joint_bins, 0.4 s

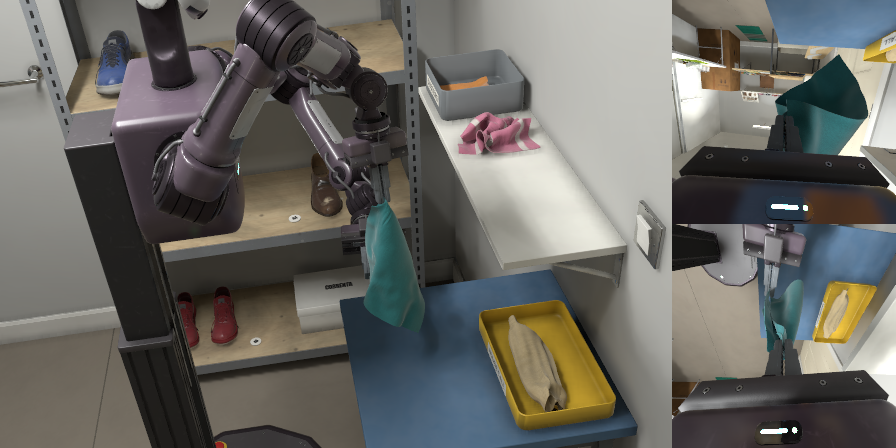R joints 148 6 -127 115 -58 41 -94, 402 -75 395, 5 -24 -97, 99 17 1, 2. L joints 58 45 -105 101 -1 33 46, 368 -55 203, -10 -98 -17, 99 -11 0, 2. Torso joints 858. Base. Camera 240 -1318 1207, 4 82 -57, 99 -12 -9

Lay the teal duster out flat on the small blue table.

117 138 132 127 120 131 175 0 139 138 126 147 114 110 134 1 128 128 128 128
